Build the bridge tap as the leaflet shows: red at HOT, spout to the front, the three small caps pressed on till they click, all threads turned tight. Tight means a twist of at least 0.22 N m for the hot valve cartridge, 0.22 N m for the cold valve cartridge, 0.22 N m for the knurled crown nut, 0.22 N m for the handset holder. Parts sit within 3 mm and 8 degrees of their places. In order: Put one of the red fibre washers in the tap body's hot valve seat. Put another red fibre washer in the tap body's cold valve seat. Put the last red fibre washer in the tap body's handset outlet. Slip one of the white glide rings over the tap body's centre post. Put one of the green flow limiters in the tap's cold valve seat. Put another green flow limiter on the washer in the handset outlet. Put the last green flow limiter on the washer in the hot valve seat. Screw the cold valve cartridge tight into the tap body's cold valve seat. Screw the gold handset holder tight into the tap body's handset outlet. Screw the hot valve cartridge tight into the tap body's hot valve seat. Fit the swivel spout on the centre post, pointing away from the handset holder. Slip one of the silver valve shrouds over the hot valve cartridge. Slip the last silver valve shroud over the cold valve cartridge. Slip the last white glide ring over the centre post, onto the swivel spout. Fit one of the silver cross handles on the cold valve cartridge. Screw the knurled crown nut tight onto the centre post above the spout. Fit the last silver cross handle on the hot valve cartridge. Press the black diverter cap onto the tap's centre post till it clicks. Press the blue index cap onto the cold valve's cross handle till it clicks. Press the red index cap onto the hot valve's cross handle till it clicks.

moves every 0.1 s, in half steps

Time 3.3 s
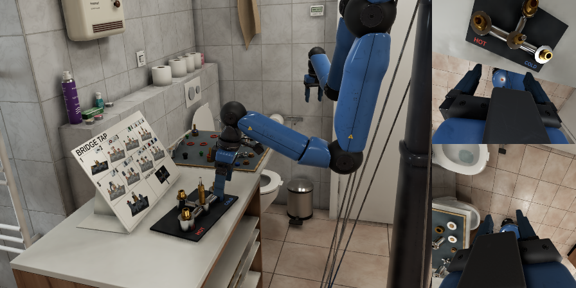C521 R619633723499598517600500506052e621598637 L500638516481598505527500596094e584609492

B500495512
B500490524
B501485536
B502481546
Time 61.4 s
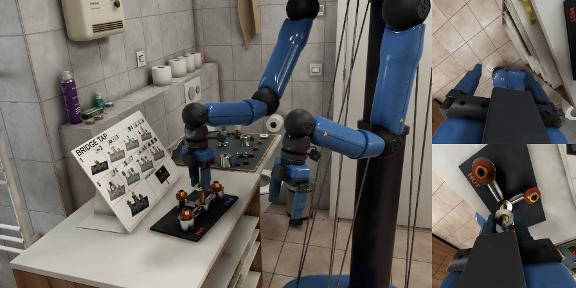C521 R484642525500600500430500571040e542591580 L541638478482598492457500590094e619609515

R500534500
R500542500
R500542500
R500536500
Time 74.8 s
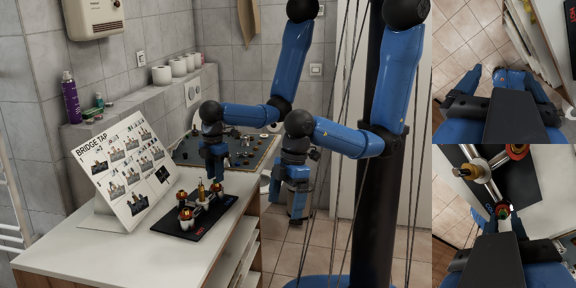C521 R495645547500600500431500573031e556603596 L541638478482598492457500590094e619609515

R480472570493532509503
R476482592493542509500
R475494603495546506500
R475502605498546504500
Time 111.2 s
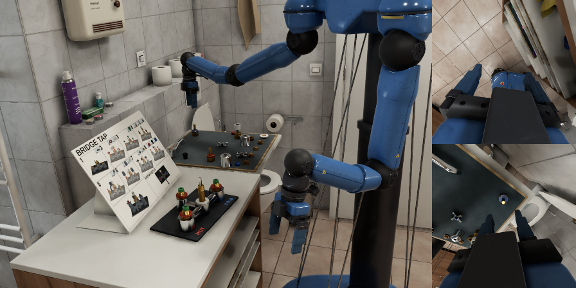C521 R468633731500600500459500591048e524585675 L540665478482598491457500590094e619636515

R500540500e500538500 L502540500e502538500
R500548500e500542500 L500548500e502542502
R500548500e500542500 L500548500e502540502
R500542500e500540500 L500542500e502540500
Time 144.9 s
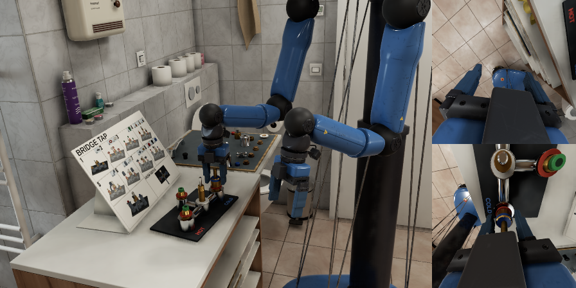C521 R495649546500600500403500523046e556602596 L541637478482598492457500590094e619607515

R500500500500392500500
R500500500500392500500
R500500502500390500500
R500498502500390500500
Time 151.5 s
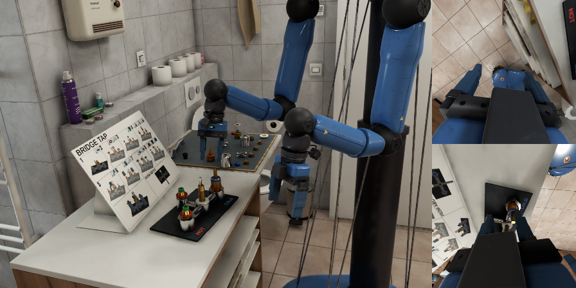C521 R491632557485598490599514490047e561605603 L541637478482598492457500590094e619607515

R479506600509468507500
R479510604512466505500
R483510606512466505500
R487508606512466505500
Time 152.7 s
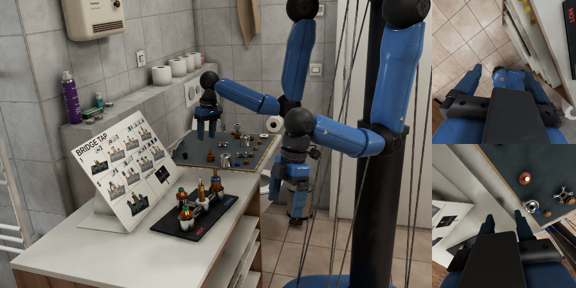C521 R487637625487599500575510565047e569607618 L541637478482598492457500590094e619607515

R517508601512466499500
R521508601512464497500
R525508600510464495500
R527508598507466493500
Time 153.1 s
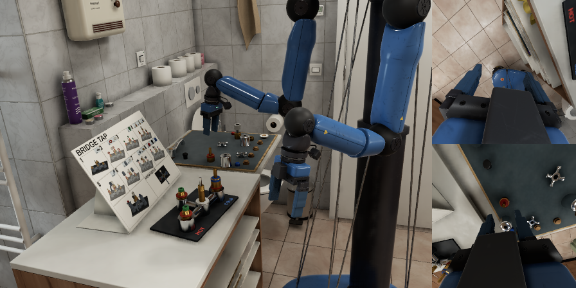C521 R492639647488599504555504584047e570607621 L541637478482598492457500590094e619607515

R530510596505466490500
R534510595505466490500
R539508597505466494500
R543508597503464494500
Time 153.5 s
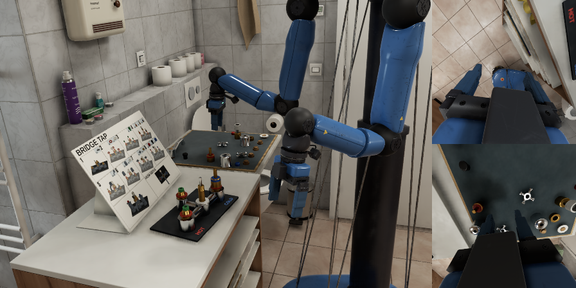C521 R499641668492600504531498595047e568607625 L541637478482598492457500590094e619607515

R545508596503464494500
R546508592499466492500
R550508586497466488500
R552508586497466490500
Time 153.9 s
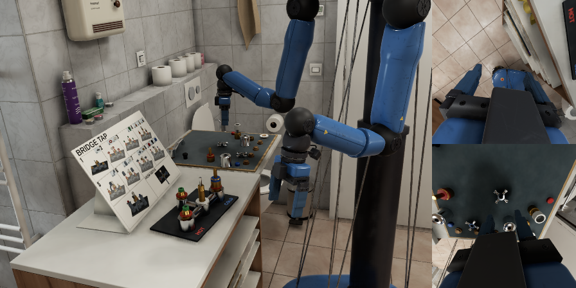C521 R510643688497600502504499600047e566605633 L541637478482598492457500590094e619607515

R554510588497466494500
R554514586498468496500
R549520576500472498500
R533524551502480500500
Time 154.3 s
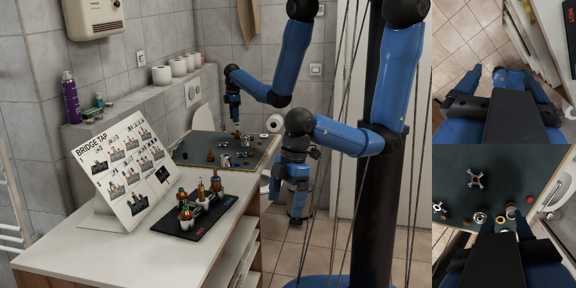C521 R521646706500600499480501598047e565603642 L541637478482598492457500590094e619607515

R516524527502490500500
R505516510
hold
hold
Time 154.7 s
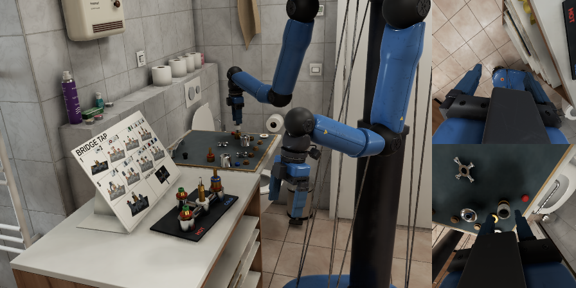C521 R523650710500600500476500597047e565603643 L541637478482598492457500590094e619607515

hold
hold
hold
hold
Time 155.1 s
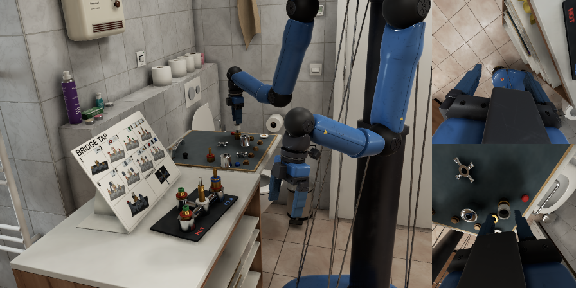C521 R523650710500600500476500597047e565603643 L541637478482598492457500590094e619607515

hold
hold
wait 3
R498514500
R498532500
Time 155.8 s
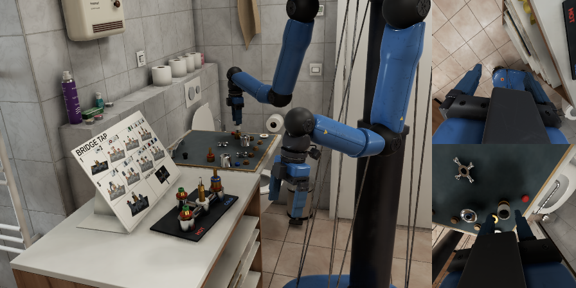C521 R523651710500600500476500597047e565603643 L541637478482598492457500590094e619607515

R500554500
R500570500
R500562500
R500544500
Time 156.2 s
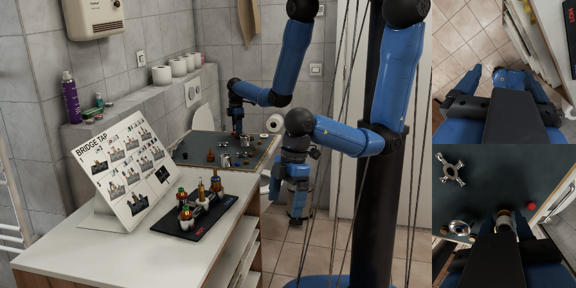C521 R523664710500600500476500597047e565603642 L541637478482598492457500590094e619607515

R500528500
R500520500
R500510500
hold
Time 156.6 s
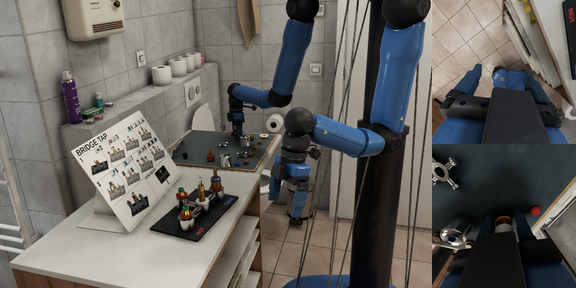C521 R523669710500600500476500597047e565603643 L541637478482598492457500590094e619607515

hold
R500500500500498500475
hold
R500498500500500500500
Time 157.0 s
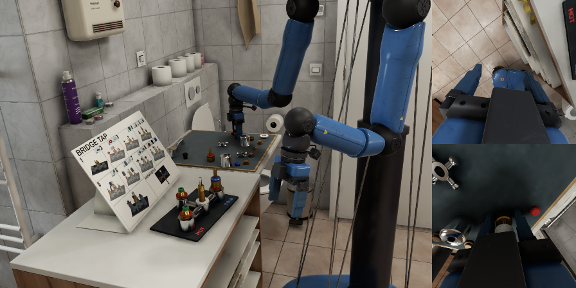C521 R523669710500600500475500597040e565603643 L541637478482598492457500590094e619607515

hold
hold
hold
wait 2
R500486500
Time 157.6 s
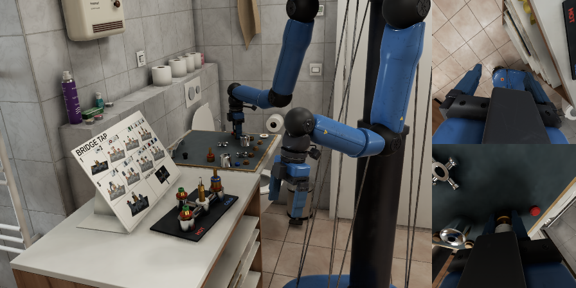C521 R523669710500600500475500597034e565603642 L541637478482598492457500590094e619607515

R500468498
R491444487500494500500
R479428472500486500500
R463438449500474500500
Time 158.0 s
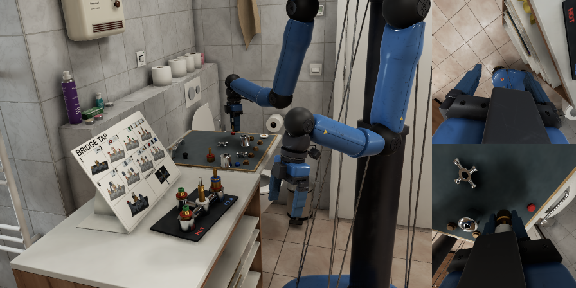C521 R520656706500600501468499595034e565603640 L541637478482598491457500590094e619607515

R452458430498464500500
R445474418498458500500
R442484415500456500500
R442488413500454500500
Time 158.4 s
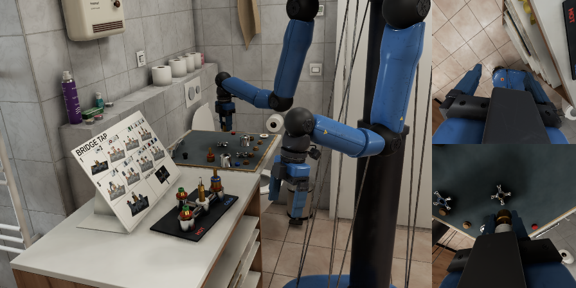C521 R507651688500600501440499580034e565605634 L541637478482598491457500590094e619607515

R446488410498454500500
R450488410498454500500
R452488410498454500500
R454486408500454500500
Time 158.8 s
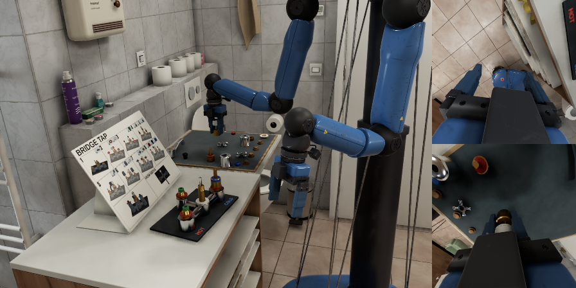C521 R496648668501600500416500554034e563605628 L541637478482598491457500590094e619607515

R456486405500454500500
R457486403498454500500
R461486403498454500500
R464488405498454502500
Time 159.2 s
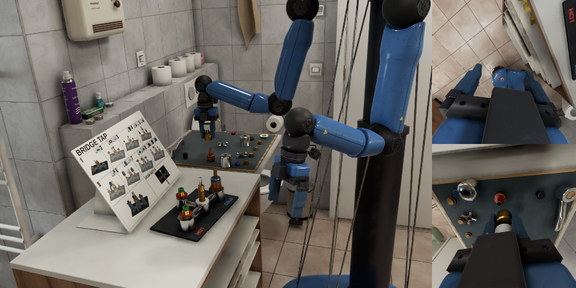C521 R487645647500600501402500521034e561606624 L541637478482598491457500590094e619607515

R465488403498454502500
R467486402498454500500
R469484402500454500500
R471486400500454500500
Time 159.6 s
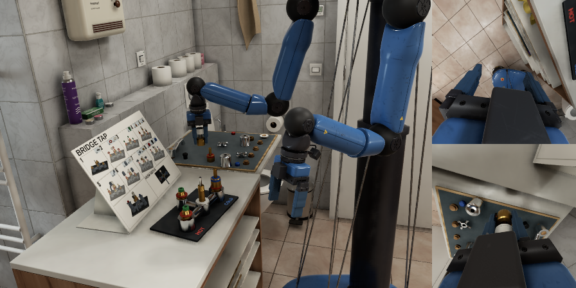C521 R480643625500600501401500486034e558605619 L541637478482598491457500590094e619607515

R475488398498454500500
R477486400498454500500
R479486399498454500500
R479486399498454500500
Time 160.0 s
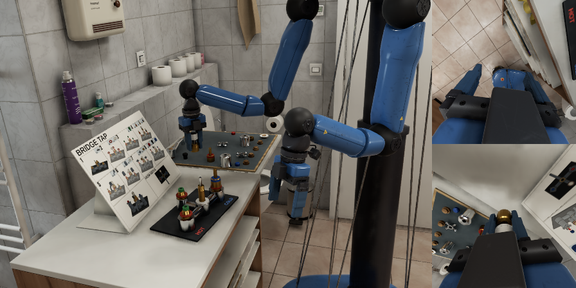C521 R475640602500600500412500452034e552603613 L541637478482598491457500590094e619607515

R481486399500454500500
R483484399500456500500
R487486397498456500500
R489486397498454500500
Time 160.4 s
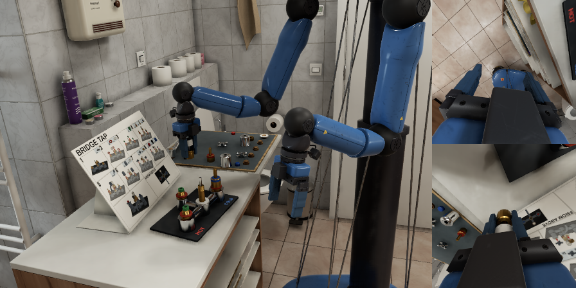C521 R472637580500600500434501425034e546600605 L541637478482598491457500590094e619607515

R489486399498454500500
R489486399498456500500
R489486397500456500500
R489486397500454500500
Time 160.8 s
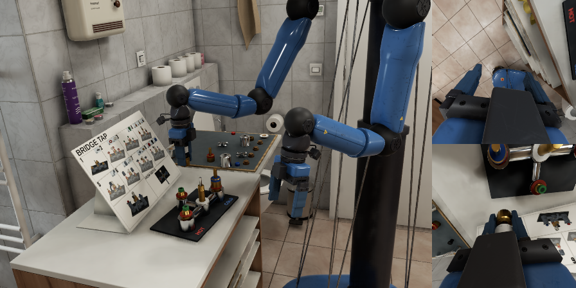C521 R469635557501600501463501407034e539594595 L541637478482598491457500590094e619607515

R489486399498456502500
R491494402498458502500
R492502412498462500500
R495510440498472500500
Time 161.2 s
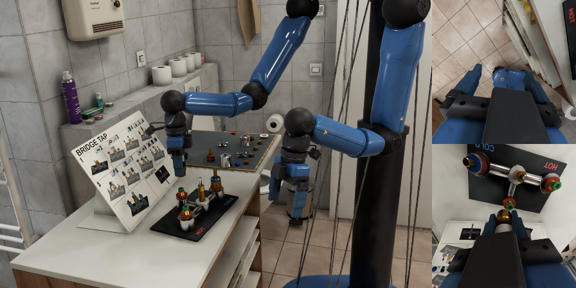C521 R467634537500600500493500400034e533586583 L541637478482598492457500590094e619607515

R497516470498486500500
R499512490
hold
R500498502500500500500
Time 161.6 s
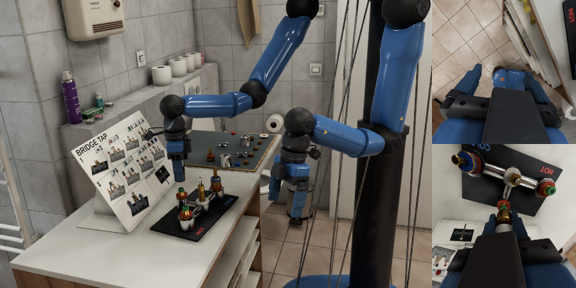C521 R467637534500600500497500400034e532584581 L541637478482598492457500590094e619607515

hold
hold
hold
hold
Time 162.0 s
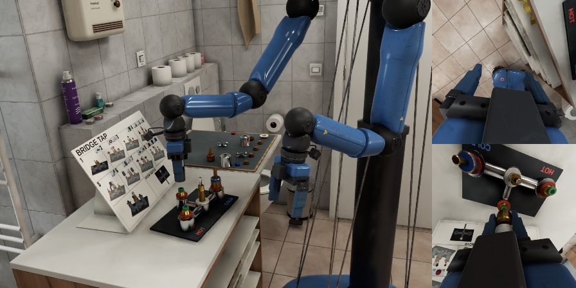C521 R467637534501600500497500400034e532584581 L541637478482598492457500590094e619607515

hold
hold
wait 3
R502510502
R502522502
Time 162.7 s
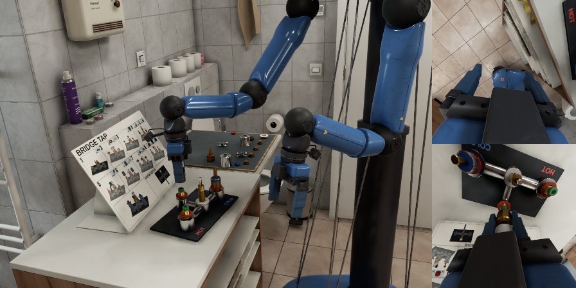C521 R467638535501600500497500400034e532584581 L541637478482598492457500590094e619607515

R500534502500500502500
R500540500
R500532500
R500516500
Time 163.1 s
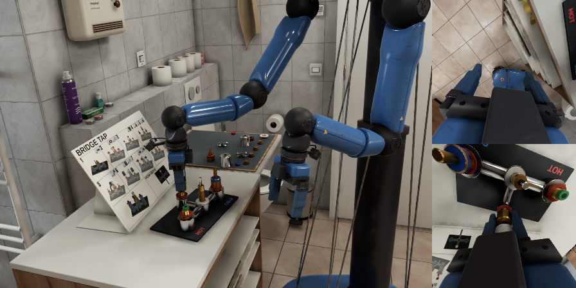C521 R467646535500600500497500400034e532585581 L541637478482598492457500590094e619607515

R500508500
R502506500
R502504500
hold
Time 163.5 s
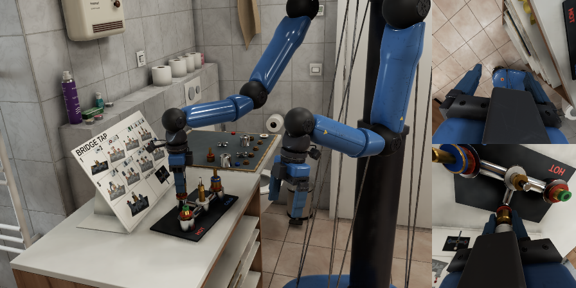C521 R467647535500600500497500400034e532585581 L541637478482598492457500590094e619607515

R500500502
hold
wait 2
R502504500
R502508500500508500500
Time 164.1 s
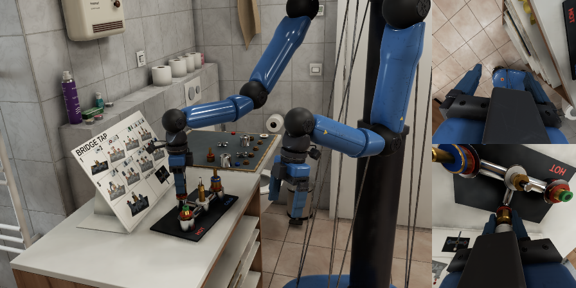C521 R467648534499600500496500400034e532585581 L541637478482598492457500590094e619607515

R502506500500546500500
R502502502500586498500
R502502502500604498500
R502502502500608498500
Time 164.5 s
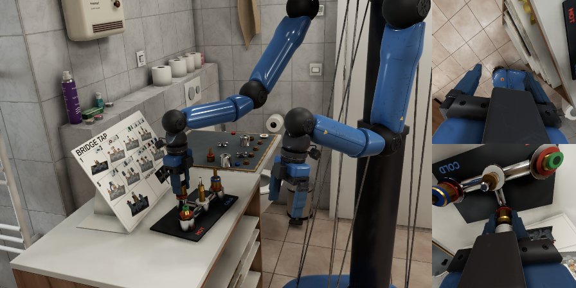C521 R467648534500600500437500422034e532585581 L541637478482598492457500590094e619607515

R502502502500608500500
R502500502500610500500
R502500502500610500500
R502500502500608500500
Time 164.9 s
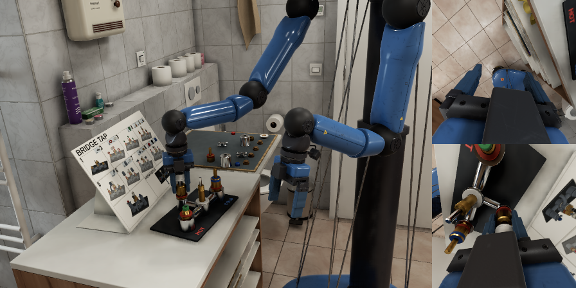C521 R467648534500600500400500494034e532585581 L540637478482598492457500590094e619607515

R502500502500608500500
R502500502500608500500
R502500502500610500500
R504500502500610500500
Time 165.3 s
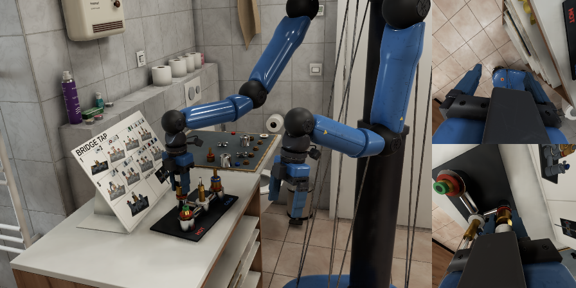C521 R467648534500600500428500570034e532584581 L540637478482598492457500590094e619607515

R504500502500608500500
R504500502500608500500
R504500502500610500500
R504500502500610500500
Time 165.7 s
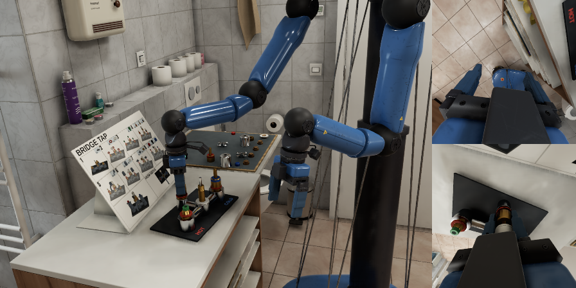C521 R467648534500600500503500600034e532584581 L540637478482598492457500590094e619607515

R504500502500608500500
R504500502500608500500
R504500502500610500500
R504500502500610500500
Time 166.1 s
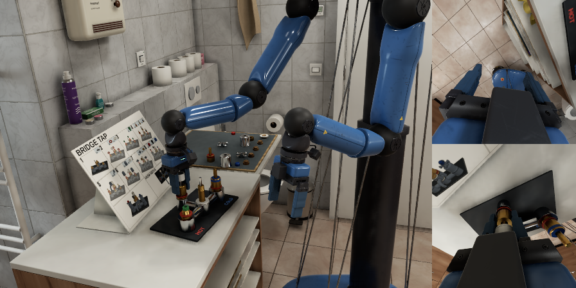C521 R467649535500600500576500565034e532584581 L540637478482598492457500590094e619607515

R504500502500608500500
R504500502500608500500
R504500500500610500500
R504500500500602500500
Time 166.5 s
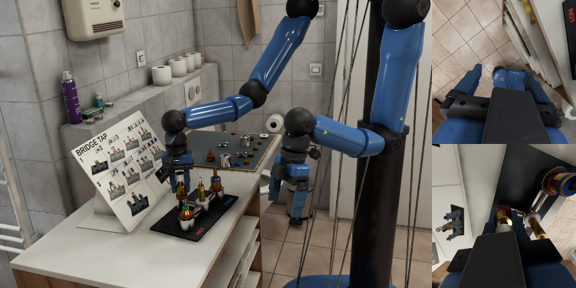C521 R467649535500600500599500489034e532584581 L540637478482598492457500590094e619607515

R502500500500564500500
hold
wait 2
R502500502500500500512
hold
